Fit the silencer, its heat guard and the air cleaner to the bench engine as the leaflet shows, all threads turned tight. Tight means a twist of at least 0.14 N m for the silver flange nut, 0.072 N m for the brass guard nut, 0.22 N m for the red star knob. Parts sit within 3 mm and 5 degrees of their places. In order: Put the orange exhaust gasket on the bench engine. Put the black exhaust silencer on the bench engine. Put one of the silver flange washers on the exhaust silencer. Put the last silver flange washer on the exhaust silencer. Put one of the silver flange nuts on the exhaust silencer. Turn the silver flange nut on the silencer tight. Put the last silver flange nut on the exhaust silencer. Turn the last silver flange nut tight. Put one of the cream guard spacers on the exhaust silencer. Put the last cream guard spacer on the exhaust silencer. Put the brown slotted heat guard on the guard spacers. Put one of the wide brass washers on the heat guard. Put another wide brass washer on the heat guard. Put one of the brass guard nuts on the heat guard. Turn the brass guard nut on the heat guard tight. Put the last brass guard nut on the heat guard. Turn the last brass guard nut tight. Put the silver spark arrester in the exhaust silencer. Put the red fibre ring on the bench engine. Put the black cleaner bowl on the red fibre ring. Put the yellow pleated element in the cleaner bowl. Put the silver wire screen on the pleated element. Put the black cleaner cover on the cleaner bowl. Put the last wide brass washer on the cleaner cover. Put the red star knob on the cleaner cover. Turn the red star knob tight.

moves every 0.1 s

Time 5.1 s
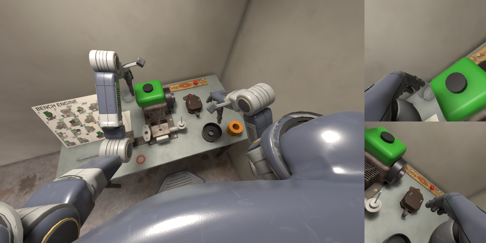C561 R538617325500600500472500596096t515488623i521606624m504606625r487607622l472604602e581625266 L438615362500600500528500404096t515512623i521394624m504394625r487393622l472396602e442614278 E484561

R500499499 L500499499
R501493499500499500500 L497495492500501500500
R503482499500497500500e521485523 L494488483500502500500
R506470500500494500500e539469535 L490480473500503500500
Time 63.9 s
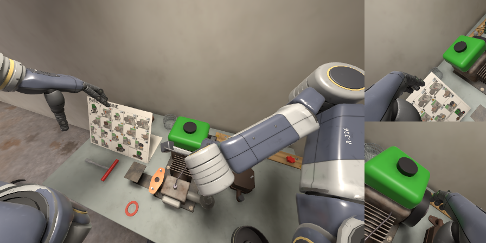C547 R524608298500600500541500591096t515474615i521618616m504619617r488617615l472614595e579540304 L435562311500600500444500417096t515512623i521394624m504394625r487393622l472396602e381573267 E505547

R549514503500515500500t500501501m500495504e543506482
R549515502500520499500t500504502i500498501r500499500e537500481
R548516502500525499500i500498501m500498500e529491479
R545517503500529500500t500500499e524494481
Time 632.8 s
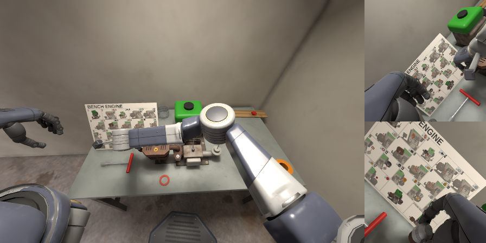C547 R444637333499600501477499597021t504530622i522563625m511568625r490543556l478542551e529567306 L400580303501600500475500403035t515478624i521428626m504428625r487427621l472426610e384593239 E505547

hold
hold
R501499499500500500500
hold
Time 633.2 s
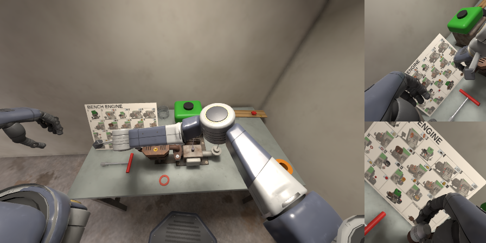C547 R444637333499600501477499597020t507530623i528561624m513568625r490543556l478542551e528567306 L400580303501600500475500403035t515478624i521428626m504428625r487427621l472426610e383593239 E505547

hold
hold
Rt512541479i493482492m493476489
Rt505519494i496493497m496490497
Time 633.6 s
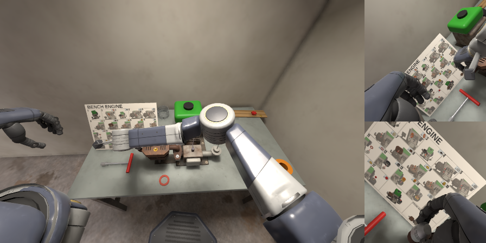C547 R444637333499600501478499597020t506530623i527561624m513568625r490543556l478542551e528567306 L400580303501600500475500403035t515478624i521428626m504428625r487427621l472426610e384593239 E505547

Rt500499500i501500500m500501500
Rt501498500i502501500m501502500
Rt501497500i502502500m501503500
Rt501497500i501504500m501503500
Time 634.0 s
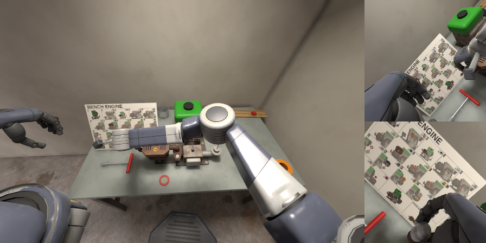C547 R444637333499600501477499597025t506527623i528564625m513571625r490543556l478542551e528567306 L400580303501600500475500403035t515478624i521428626m504428625r487427621l472426610e383593239 E505547

Rt504489500i499511500m498509499r500499502l500499503
Rt506490501i498513501m497508500r500498506
Rt507493501i497509501m496503500r500499505l501498506
Ri497503500m495499500r500499503l500499503
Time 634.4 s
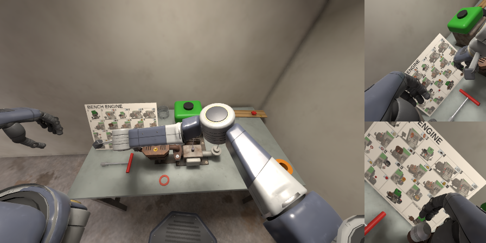C547 R444637333499600501477499597045t511517624i526576625m510579625r490541561l478540554e528567306 L400580303501600500475500403035t515478624i521428626m504428625r487427621l472426610e383593239 E505547

Rt503500501i498500500r500500502l500500503
Rr500500502l500500502
Rm499499500r500500502
Rt501500500i499500500r500500502
Rr500500502l501500501
R501498499
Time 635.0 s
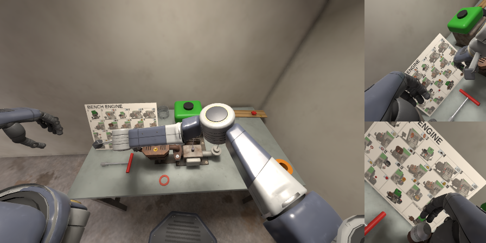C547 R444637333499600501477499597044t515517624i524576625m506576625r490541565l478540558e528567306 L400580303501600500475500403035t515478624i521428626m504428625r487427621l472426610e383593239 E505547

R502488499l501500501
R504474500499500499500r500499501
R510463501499501499500l500499501
R517455502500501500500e518476506
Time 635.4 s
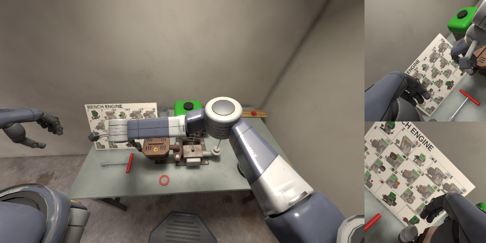C547 R447625334500600500478500598044t515517624i523576625m506576625r490540566l479539559e531563307 L400580303501600500475500403035t515478624i521428626m504428625r487427621l472426610e384593239 E505547

R527455500e526473507
R536460496500501500500e533473506
R542466493e538478505
R544469492e541481503
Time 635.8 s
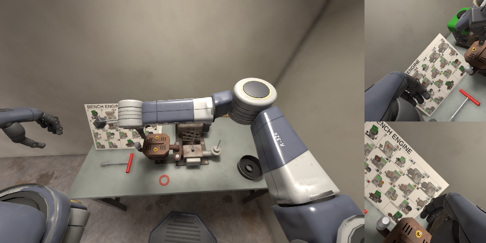C547 R463607332500600501479499598044t515517624i523576625m506576625r490540566l478539560e545551310 L400580303501600500475500403035t515478624i521428626m504428625r487427621l472426610e383593239 E505547

R546473490500501500500e542482500
R548477489e544484497
R549479489499501499500e545486494
R550480488499501499500e546489491
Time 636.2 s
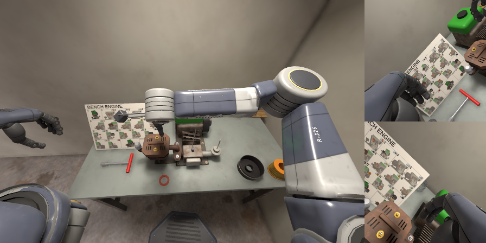C547 R484597328500600501481499598044t515517624i523576625m506576625r490540566l478539560e565543308 L400580303501600500475500403035t515478624i521428626m504428625r487427621l472426610e383593239 E505547

R550482487499501500500e547490487
R551484487499502500500e548491483
R551485487e548494479
R551485486500501500500e549497475
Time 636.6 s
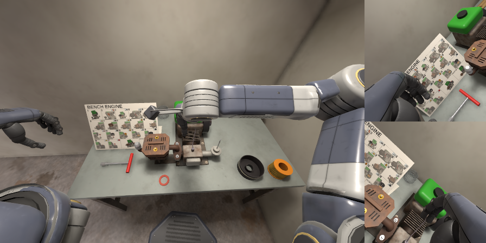C547 R503591323500600500482500598044t515517624i523576625m506576625r490540566l478539560e587539301 L400580303501600500475500403035t515478624i521428626m504428625r487427621l472426610e383593239 E505547

R551487486500501500500e548506473
R551488486499501499500e546519474
R552489486499501499500e544526471
R552489486500502500500e542525465
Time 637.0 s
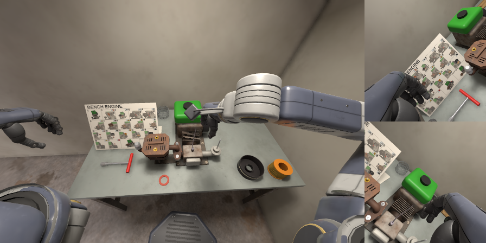C547 R528585317500600500484500599044t515517624i523576625m506576625r490540566l478539560e608546288 L400580303501600500475500403035t515478624i521428626m504428625r487427621l472426610e383593239 E505547

R551490485e540522458
R551490485499501500500
R552491485
R552492484499501499500
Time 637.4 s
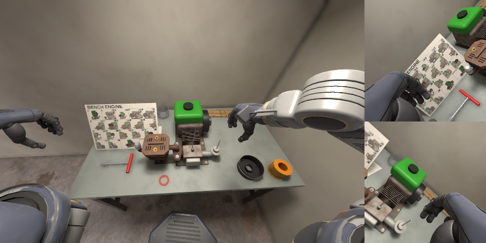C547 R551581311500600500486500599044t515517624i523576625m506576625r490540566l478539560e624557268 L399580303501600500475500403035t515478624i521428626m504428625r487427621l472426610e383594239 E505547

R551493484500502499500e520525446
R551494484e514527445
R551494484499501500500e509524444
R551494484499501500500e503515443
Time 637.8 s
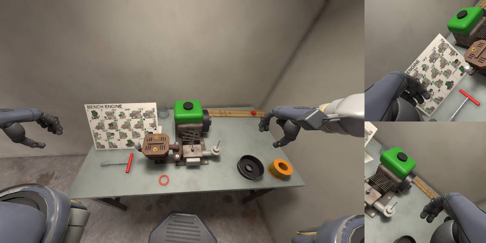C547 R573578304500600499488500599044t515517624i523576625m506576625r490540566l478539560e631568243 L399580303501600500475500403035t515478624i521428626m504428625r487427621l472426610e383593240 E505547

R551495483500501499500e498517449
R551497482500501499500e494522459
R550498482e492521466
R550499482500501500500e490517471
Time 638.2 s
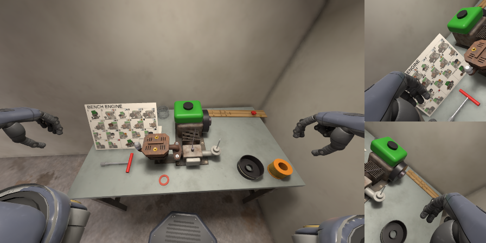C547 R596577296500600500489500599044t515517624i523576625m506576625r490540566l478539560e628577223 L399580303501600500475500403035t515478624i521428626m504428625r487427621l472426610e383593240 E505547

R549500481e490520479
R546503480500501499500e490520485
R536506481
R525509483
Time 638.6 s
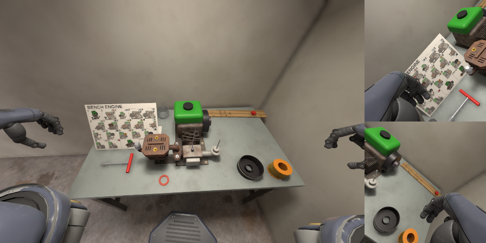C547 R613579289500600500490500600044t515517624i523576625m506576625r490540566l478539560e624586215 L399580303501600500475500403035t515478624i521428626m504428625r487427621l472426610e383594240 E505547

R513507489
R504502495
hold
hold
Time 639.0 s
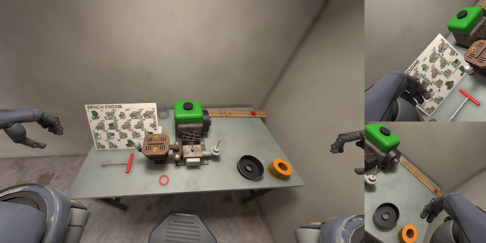C547 R616581286500600500490500600044t515517624i523576625m506576625r490540566l478539560e622589213 L399580303501600500475500403035t515478624i521428626m504428625r487427621l472426610e383594240 E505547

hold
hold
hold
R499500500
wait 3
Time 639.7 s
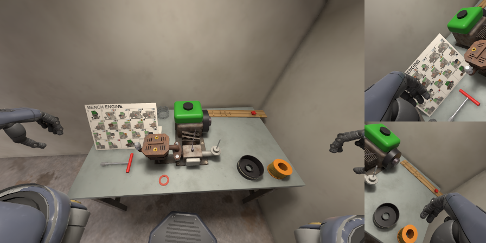C547 R616581287500600500490500600044t515517624i523576625m506576625r490540566l478539560e622588213 L399580303501600500475500403035t515478624i521428626m504428625r487427621l472426610e383594240 E505547

Lt500501500i500499500
Lt500506501i499492501m500506497r500503499
Lt500518502i497480502m500519483r501517490l502510497
Lt500527500i495472499m501527464r502531471l506529484
Lt500527498i495476497m502520457r503529452l507535465
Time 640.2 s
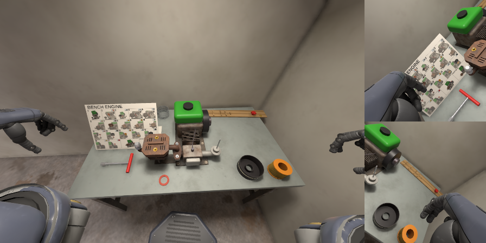C547 R616581287500600500490500600044t515517624i523576625m506576625r490540566l478539560e622588213 L399580303501600500475500403056t515499626i517404627m505452599r489452602l476446601e383594240 E505547

Lt501518497i497486496m501509471r502516459l504523457
Lm501502484r501502474l501508467
Lr500498493l500500484
Lm500500496r500499496
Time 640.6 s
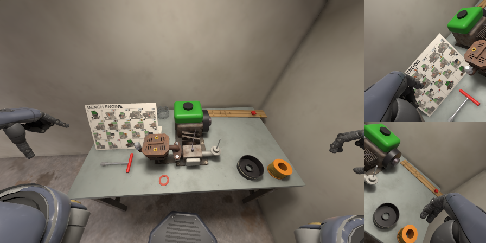C547 R616581287500600500490500600044t515517624i523576625m506576625r490540566l478539560e622588213 L399580303501600500475500403070t515512623i515397625m506457575r490460568l479462561e383594240 E505547

hold
Ll500499499
R500502499e501501500 L500502499e500503500
R500508499e501507500 L500508499e500509500
R500515499e501515500 L500515499e500516500
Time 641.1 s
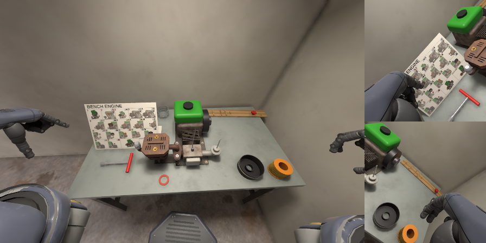C547 R616580287500600500490500600044t515517624i523576625m506576625r490540566l478539560e622588213 L399580303501600500475500403070t515512623i515397625m506456574r490460566l478461560e383594240 E505547

R499522499e500521500 L500522499e501522500
R499526499e498525500 L500526499e502526499
R500525499e499524500 L500525499e502524499
R501522499e500522500 L500522499e501522499
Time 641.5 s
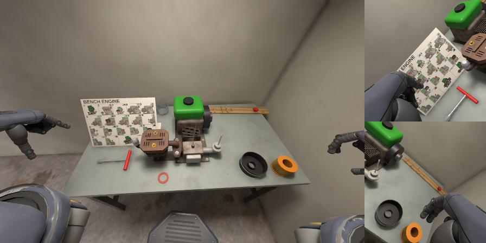C547 R616582287500600500490500600044t515517624i523576625m506576625r490540566l478539560e622589213 L399581303501600500475500403070t515512623i515397625m506456574r490460566l478461560e384595239 E505547

R500519499e501520501 L500519499e500520500
R500519499e501519501 L500519499e500519500
R500520499e500520500 L500520499e500520500
R500520499e500520500 L500520499e500520500
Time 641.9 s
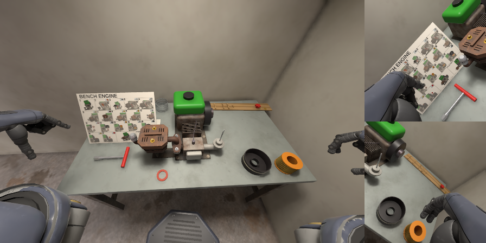C547 R616582287500600500490500600044t515517624i523576625m506576625r490540566l478539560e622590213 L399581303501600500475500403070t515512623i515397625m506456574r490460566l478461560e383595239 E505547

R500518499e501518501 L500518499e499518501
R500513499e503513501 L500512499e497513502
Re502505500 L500505499
hold
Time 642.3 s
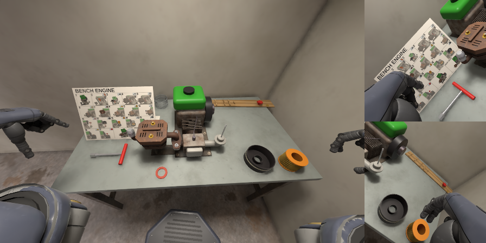C547 R616580287500600500490500600044t515517624i523576625m506576625r490540566l478539560e623588213 L400580303501600500475500403070t515512623i515397625m506456574r490460566l478461560e383593240 E505547

R500500499500500500500
hold
hold
hold
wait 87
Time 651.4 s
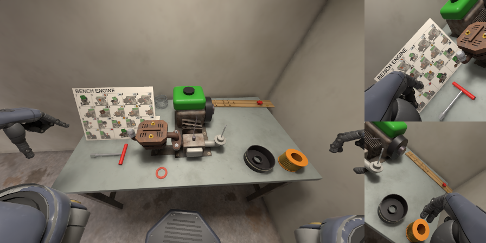C547 R616580287500600500490500600044t515517624i523576625m506576625r490540566l478539560e622588213 L400580303501600500475500403070t515512623i515397625m506456574r490460566l478461560e383593240 E505547

L512502494500505499500t500496501i500502500
L526505490500510499500t500486501i500510501
L538511490500513499500t500485500i500512501e503506493
L545518493499515498500t499487497e504508493
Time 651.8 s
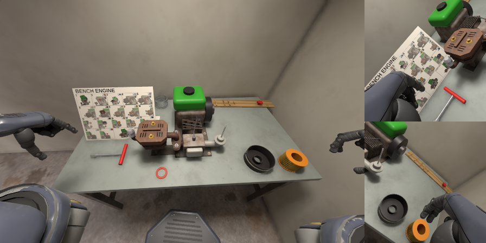C547 R616580287500600500490500600044t515517624i523576625m506576625r490540566l478539560e623588213 L410582300501600500463500407053t516500624i515407626m506456574r490460566l478461560e384596239 E505547

L547522495499514498500t499490491i499508491e508515503
L548524497499513498500t499495493i499507489e510519510
L547526498499510498500i500503492e512520511
L545527499500508499500t500498498i500500501e513521511
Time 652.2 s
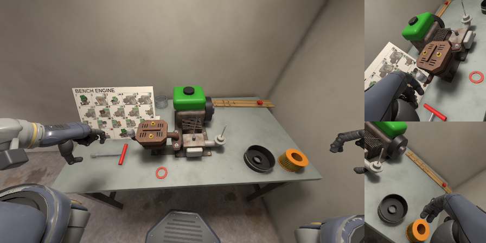C547 R616580287500600500490500600044t515517624i523576625m506576625r490540566l478539560e622588213 L431593299503600497446500416039t515491617i515417616m506456574r490460566l478461560e388603242 E505547

L544528500500506499500t500499498i500500499e515522510
L544530500500504499500t499499498e518523509
L542531501t500500498i500501496e521525508
L540533502500501499500e524526505
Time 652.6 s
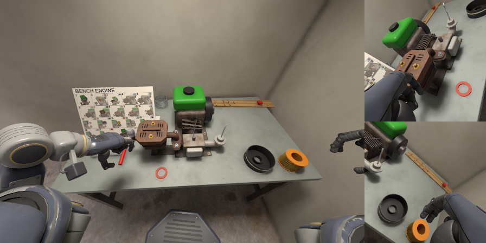C547 R616580287500600500490500600044t515517624i523576625m506576625r490540566l478539560e622588213 L451607300504600497440500420038t514490614i515417615m506456574r490460566l478461560e395613246 E505547

L539535502e529528499
R499499499 L537537502e533528492
L533538503e533525483
L529540504e527517476
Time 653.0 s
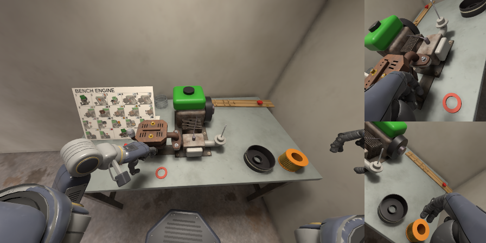C547 R616580287500600500490500600044t515517624i523576625m506576625r490540566l478539560e622588213 L467623301505600496440500420038t515490614i515417615m506456574r490460566l478461560e409625243 E505547

L524542506e506502476
L518544506e481485486
L510540505e469477496
L503532504e472478502
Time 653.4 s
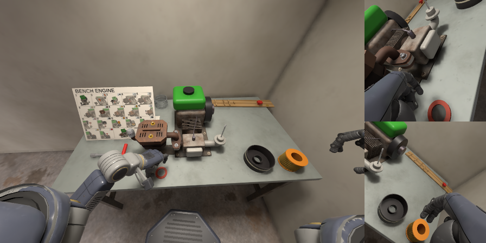C547 R616580287500600500490500600044t515517624i523576625m506576625r490540566l478539560e622588213 L476641303504600496440500420038t515490614i515417615m506456574r490460566l478461560e405621238 E505547

L499519503e483485502
hold
hold
hold
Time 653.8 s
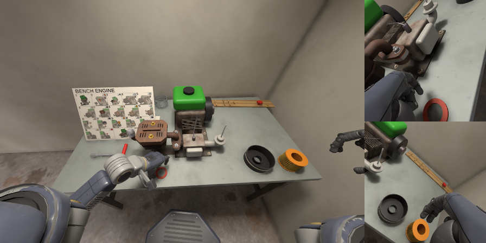C547 R616580287500600500490500600044t515517624i523576625m506576625r490540566l478539560e622588213 L477646304505600496440500420038t515490614i515417615m506456574r490460566l478461560e400618238 E505547

hold
hold
L498501500
L497501500
L498500500
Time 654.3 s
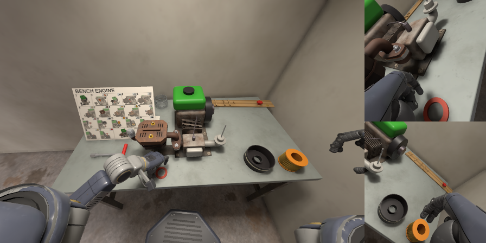C547 R616580287500600500490500600044t515517624i523576625m506576625r490540566l478539560e622588213 L476647304504600496440500420038t515490614i515417615m506456574r490460566l478461560e400617238 E505547

hold
hold
L500500499500502500500
L500505499501508500500e487488508
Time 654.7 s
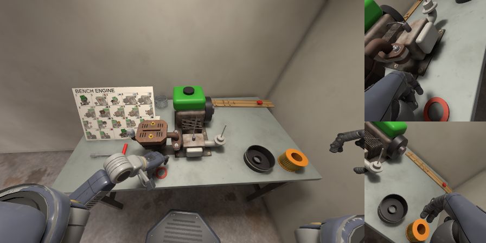C547 R616580287500600500490500600044t515517624i523576625m506576625r490540566l478539560e622588213 L476647305504600496438500422038t515490614i515417615m506456574r490460566l478461560e400617238 E505547

L501510499501513500500e478479516
L500513500500512500500
L500514500500508500500
L500513499
